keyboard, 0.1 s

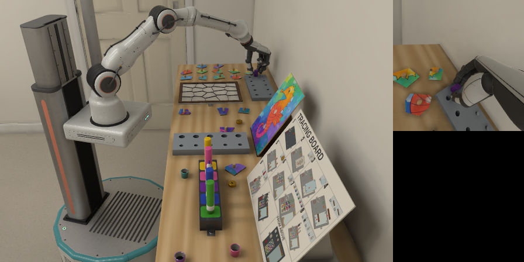R 308 713 1803, 4 100 3, 86 -5 50, 29, tips 21 41 177, 33 91 178, 9 92 178, -14 58 94, -30 56 85. Base. Camera 766, -1 52 86, 100 2 0

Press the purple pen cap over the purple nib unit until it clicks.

> x10 thumb 0 1 0 index 0 -1 0 middle 0 -2 0
